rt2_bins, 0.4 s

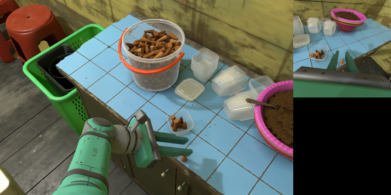R 324 670 70, 47 67 -57, 82 -57 0, 28. Camera 537 349 793, -46 42 -79, 73 68 -7

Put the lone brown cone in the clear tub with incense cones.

0 130 125 114 128 129 124 205
